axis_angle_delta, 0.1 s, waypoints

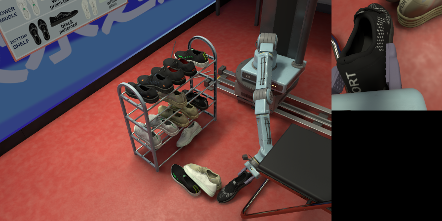R 770 262 100, 82 -35 -46, -39 -92 2, 53. Base. Camera 1738 748 1593, -51 -54 -67, -66 75 -10

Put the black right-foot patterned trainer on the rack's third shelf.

position: -1.4 -1.9 0.0; rotation: -0.04 -0.95 -0.29 0.3; gripper: 4.5
base: 0.0 0.0 0.0
